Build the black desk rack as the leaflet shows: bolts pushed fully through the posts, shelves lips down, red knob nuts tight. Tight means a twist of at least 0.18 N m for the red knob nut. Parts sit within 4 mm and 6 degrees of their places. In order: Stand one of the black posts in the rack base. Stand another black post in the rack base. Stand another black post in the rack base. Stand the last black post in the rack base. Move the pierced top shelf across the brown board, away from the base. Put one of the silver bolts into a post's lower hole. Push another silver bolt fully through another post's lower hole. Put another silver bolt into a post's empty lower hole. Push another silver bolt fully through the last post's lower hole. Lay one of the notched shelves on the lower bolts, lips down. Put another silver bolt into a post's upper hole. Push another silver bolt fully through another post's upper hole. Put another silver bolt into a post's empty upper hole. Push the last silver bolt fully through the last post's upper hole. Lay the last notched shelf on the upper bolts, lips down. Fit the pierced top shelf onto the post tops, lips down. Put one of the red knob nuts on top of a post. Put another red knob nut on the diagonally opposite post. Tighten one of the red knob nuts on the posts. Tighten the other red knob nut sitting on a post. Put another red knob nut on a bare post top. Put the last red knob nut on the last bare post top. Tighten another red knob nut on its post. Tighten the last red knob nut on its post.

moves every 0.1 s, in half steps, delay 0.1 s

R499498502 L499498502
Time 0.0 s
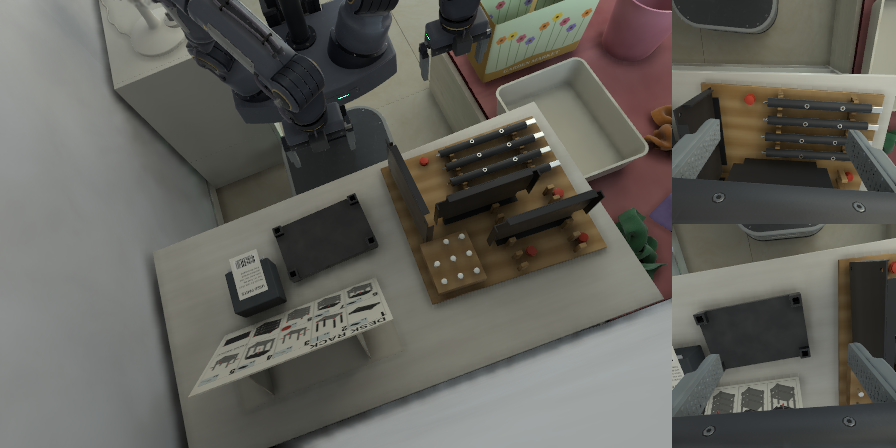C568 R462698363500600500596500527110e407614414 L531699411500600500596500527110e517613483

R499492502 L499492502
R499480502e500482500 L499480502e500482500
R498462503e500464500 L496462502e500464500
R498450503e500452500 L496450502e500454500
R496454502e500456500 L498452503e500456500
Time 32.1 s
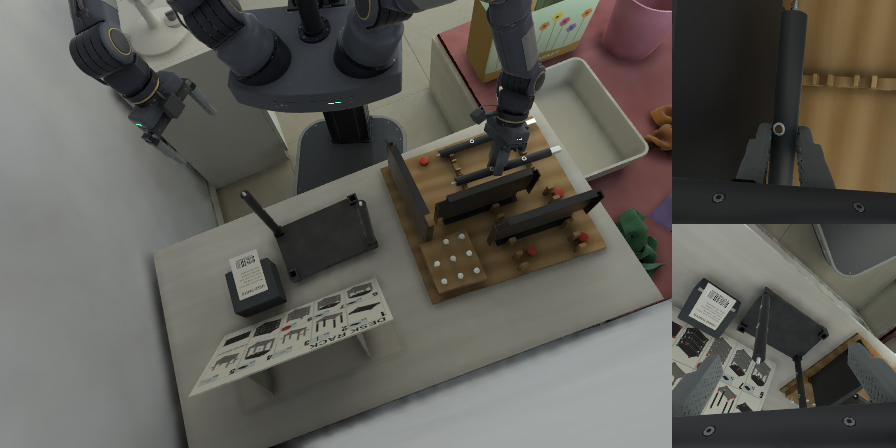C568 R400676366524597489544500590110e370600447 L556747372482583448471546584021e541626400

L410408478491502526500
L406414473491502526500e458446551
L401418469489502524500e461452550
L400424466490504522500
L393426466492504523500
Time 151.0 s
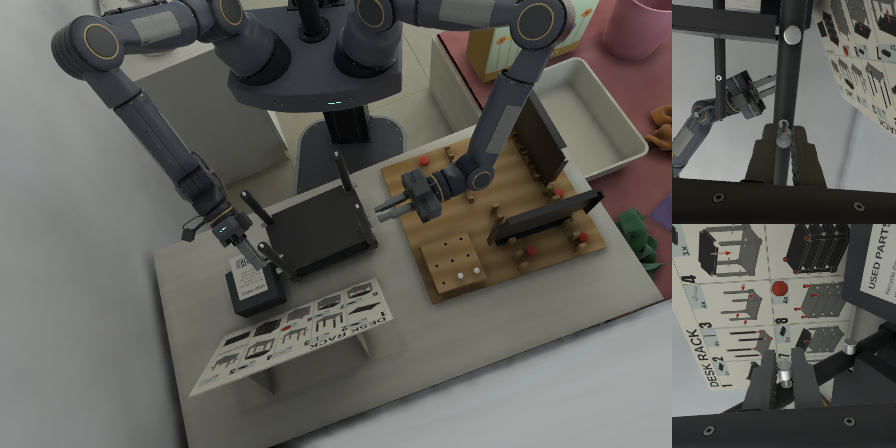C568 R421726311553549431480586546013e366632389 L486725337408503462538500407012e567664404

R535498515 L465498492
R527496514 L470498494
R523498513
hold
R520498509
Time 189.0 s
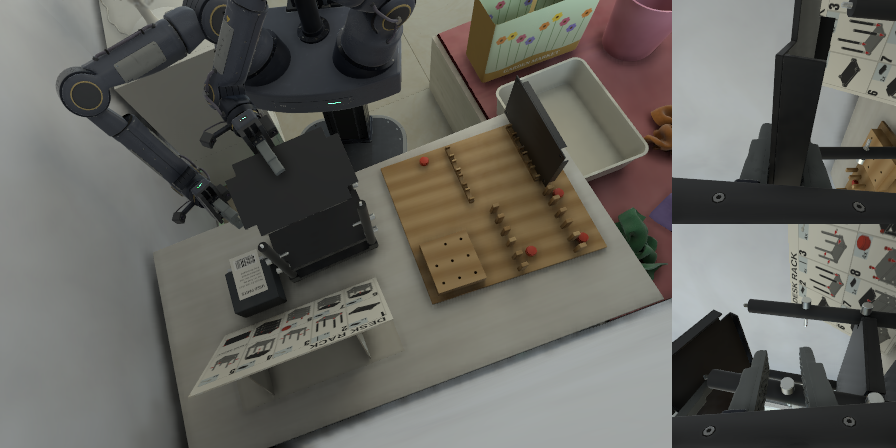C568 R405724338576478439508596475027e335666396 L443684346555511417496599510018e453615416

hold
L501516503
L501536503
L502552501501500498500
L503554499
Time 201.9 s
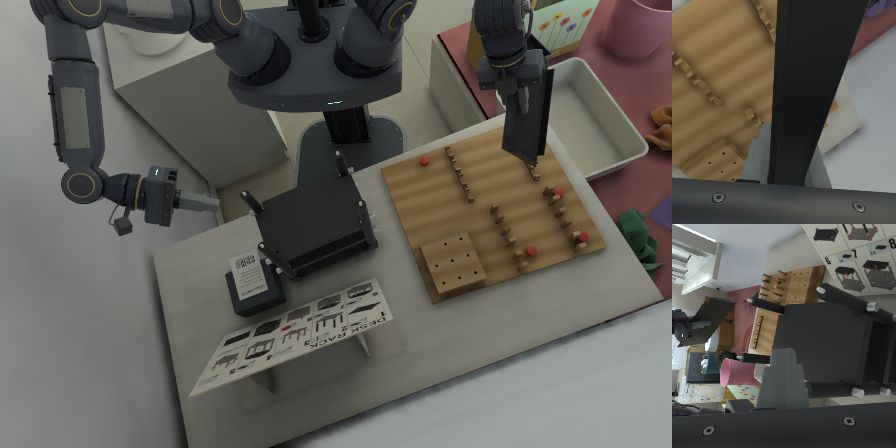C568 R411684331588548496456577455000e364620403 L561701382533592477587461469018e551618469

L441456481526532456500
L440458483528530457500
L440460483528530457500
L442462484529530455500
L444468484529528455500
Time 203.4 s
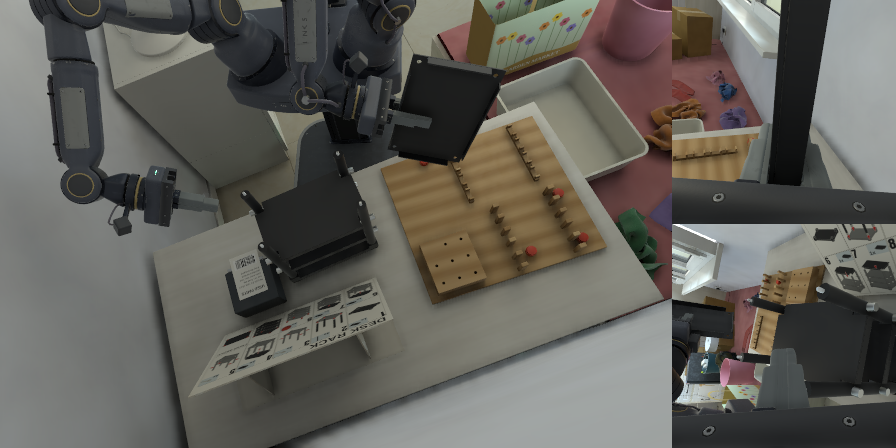C568 R411684331588548496456577455000e364620403 L515679367596522482485485402018e471603425

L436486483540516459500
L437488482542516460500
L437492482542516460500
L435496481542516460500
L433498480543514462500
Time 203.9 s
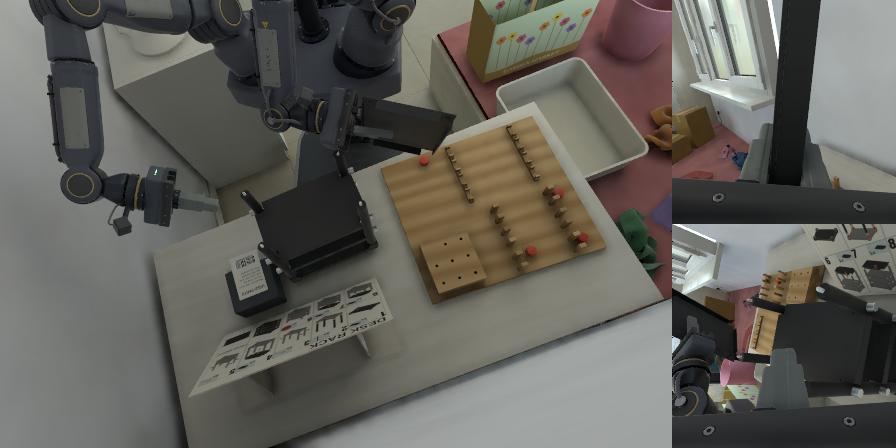C568 R411684331588548496456577455000e364620403 L497677362596495471474530408018e454613421

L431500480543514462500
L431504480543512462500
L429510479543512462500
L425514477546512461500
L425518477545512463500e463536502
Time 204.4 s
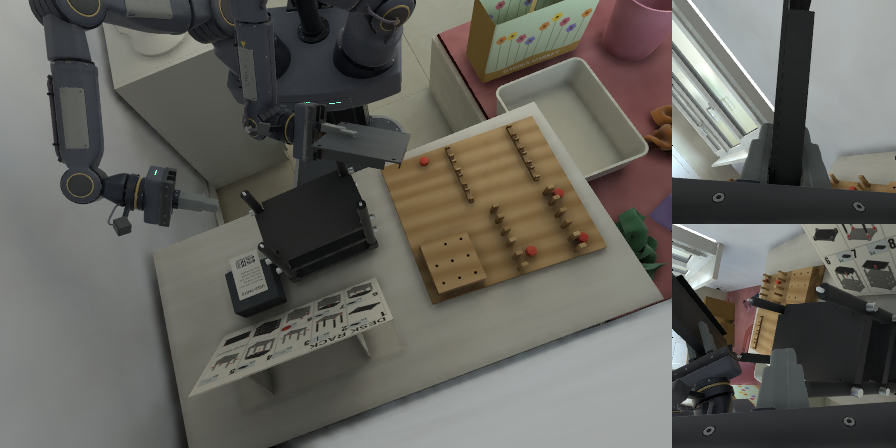C568 R411684331588548496456577455000e364620403 L478678356587479455482571432018e443622419

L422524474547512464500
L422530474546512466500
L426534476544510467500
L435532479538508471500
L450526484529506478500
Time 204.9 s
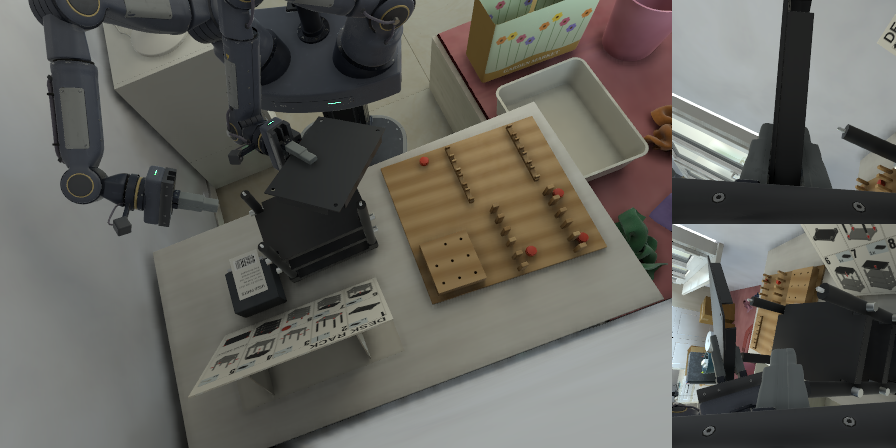C568 R411684331588548496456577455000e364619403 L457686350574476437503594467018e435631419

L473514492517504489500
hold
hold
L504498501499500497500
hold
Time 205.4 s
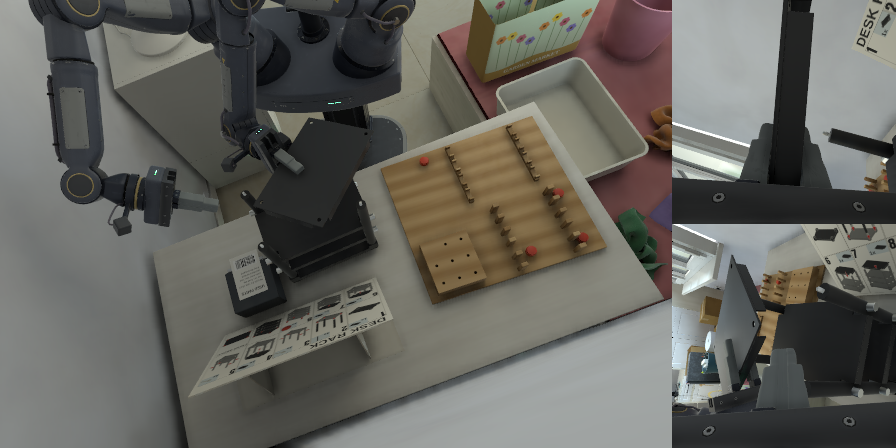C568 R411684331588548496456577455000e364619403 L452689348571478433509597477018e433634419

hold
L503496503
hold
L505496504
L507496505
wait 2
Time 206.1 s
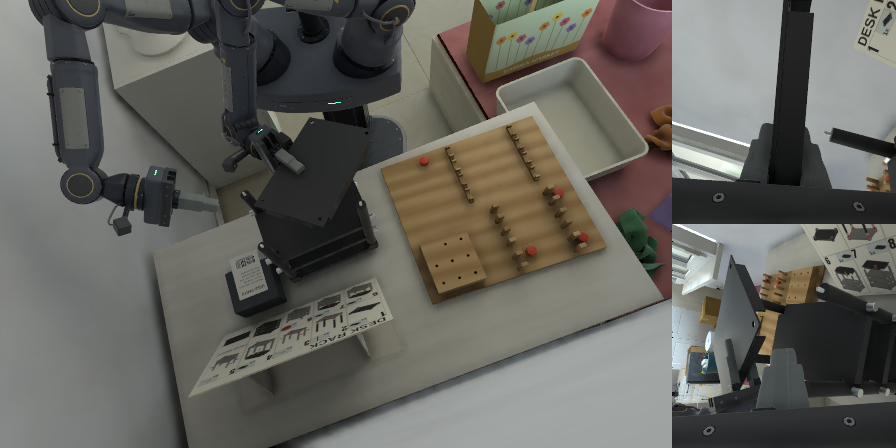C568 R411684331588548496456577455000e364619403 L453689348571477433510597477018e433634419

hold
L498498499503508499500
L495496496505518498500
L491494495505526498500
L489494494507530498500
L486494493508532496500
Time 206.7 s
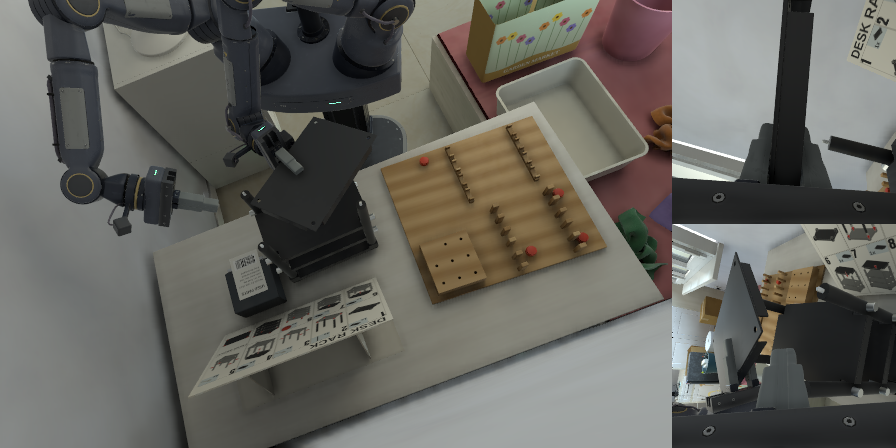C568 R411684331588548496456577455000e364619403 L451689347562478425508597479018e434631421

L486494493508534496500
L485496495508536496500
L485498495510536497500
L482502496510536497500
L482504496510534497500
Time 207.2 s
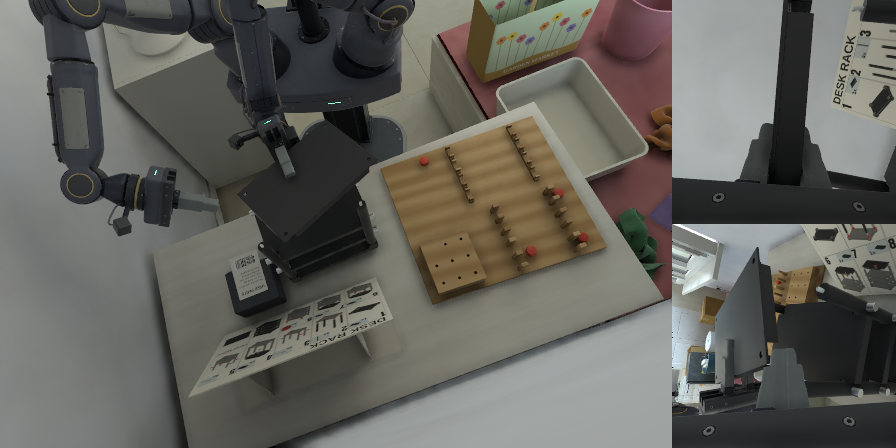C568 R411684331588548496456577455000e364620403 L447688345535484408505599485018e438624425

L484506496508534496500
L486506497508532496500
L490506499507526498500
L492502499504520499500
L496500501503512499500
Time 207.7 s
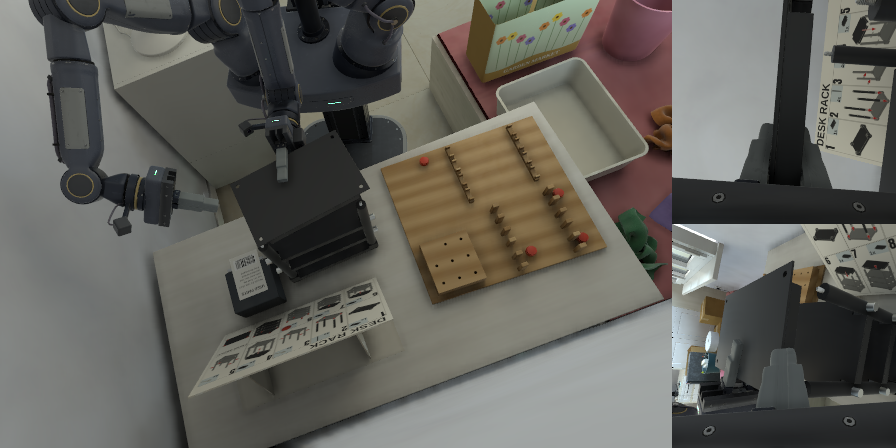C568 R411684331588548496456577455000e364620403 L442690343506492401503600492018e442620425

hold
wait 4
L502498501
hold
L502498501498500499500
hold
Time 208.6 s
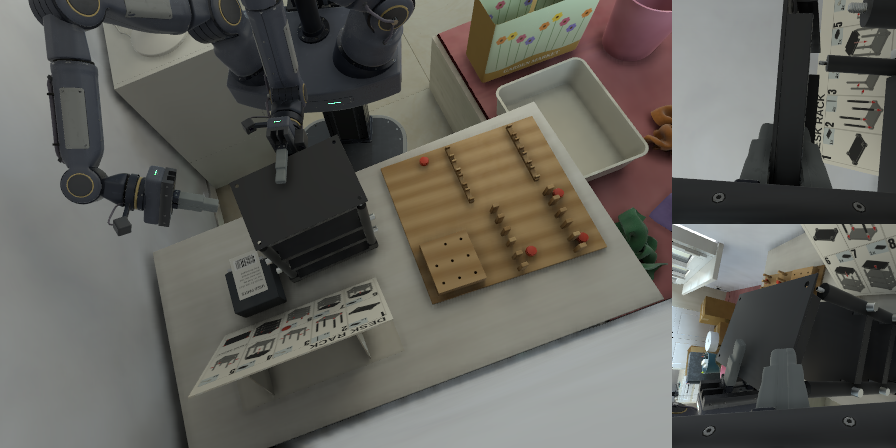C568 R411684331588548496456577455000e364620403 L441691343501493400503600493018e443620424

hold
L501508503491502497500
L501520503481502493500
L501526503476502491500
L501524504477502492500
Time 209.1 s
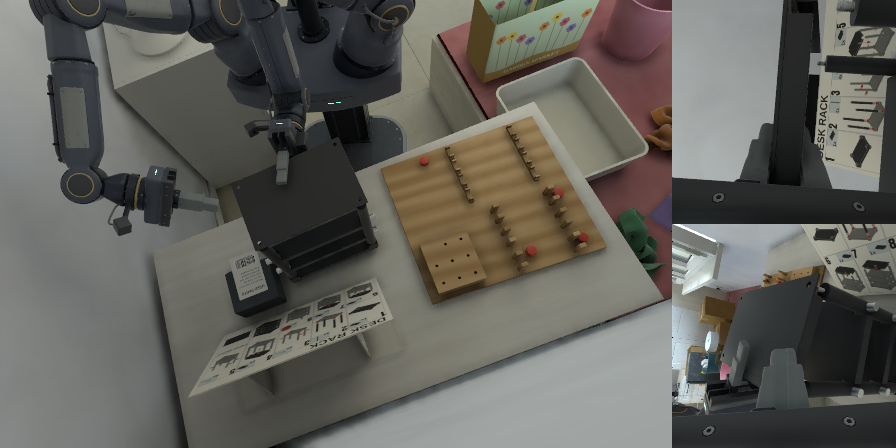C568 R411684331588548496456577455000e364620403 L441693343500487401505599487018e438626423

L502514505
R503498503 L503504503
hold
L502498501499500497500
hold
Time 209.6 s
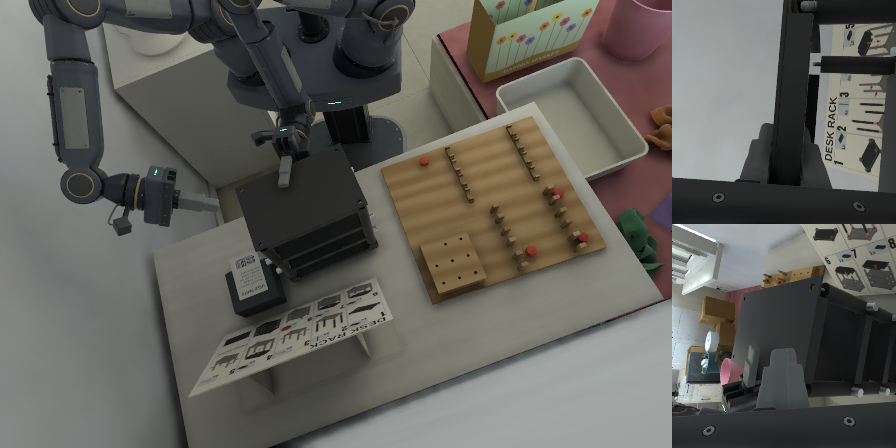C568 R411684331588548496456577455000e364619403 L441697343498477403508597477018e431635421

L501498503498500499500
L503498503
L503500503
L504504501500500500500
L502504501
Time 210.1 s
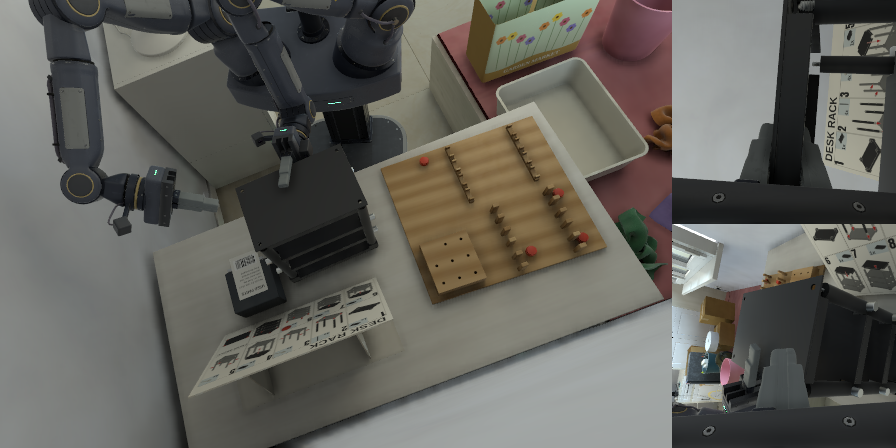C568 R411684331588548496456577455000e364620403 L441697343498477403509597477018e431636421

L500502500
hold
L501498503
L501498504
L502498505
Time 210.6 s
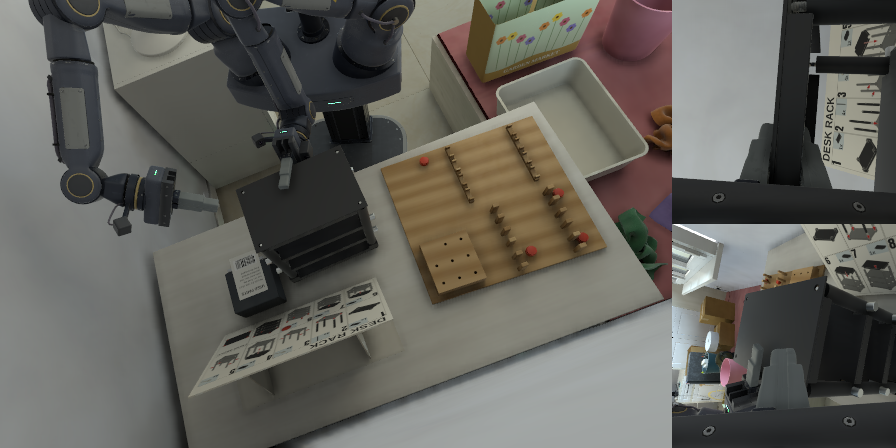C568 R411684331588548496456577455000e364620403 L441698343498478403509597478018e430636420

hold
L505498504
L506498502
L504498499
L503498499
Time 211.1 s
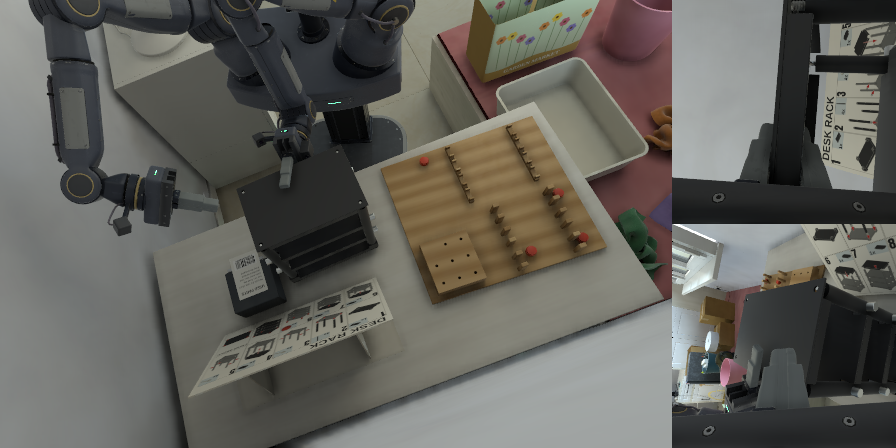C568 R411684331588548496456577455000e364620403 L441698344498478403509597478018e430637420

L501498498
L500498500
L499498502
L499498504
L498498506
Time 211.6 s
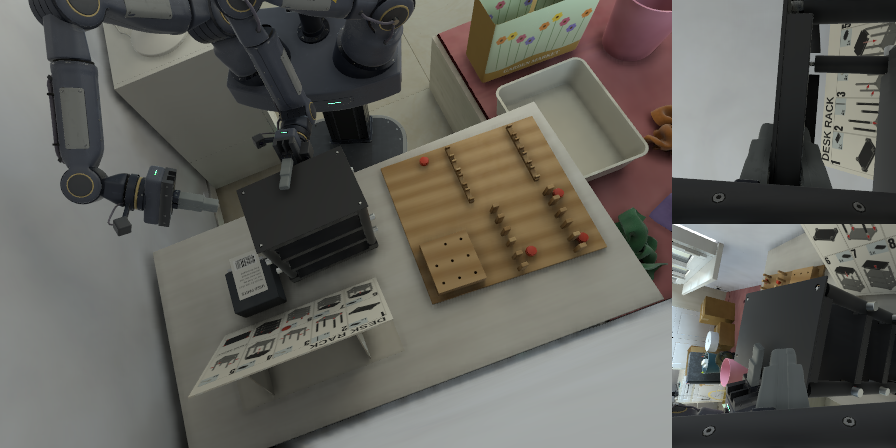C568 R411684331588548496456577455000e364620403 L441698343498478403509597478018e430637420

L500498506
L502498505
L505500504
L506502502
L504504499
